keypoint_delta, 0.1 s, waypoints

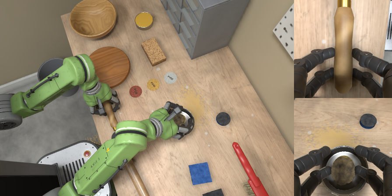R 67 744 183, 57 73 37, 54 0 -84, 37, tips 18 -26 146, 18 26 146, -18 27 147, -18 -26 146. L -202 805 242, 12 98 -16, -93 5 -37, 22, tips 18 19 146, 18 -19 146, -18 -18 146, -18 20 145. Camera 823, -6 94 32, 100 7 0

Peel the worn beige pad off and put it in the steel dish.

R507516504501501495496501503t500500500i500500500m500490497r500509498 L500502500513500505486501495t500475488i500536480m500535481r500465483
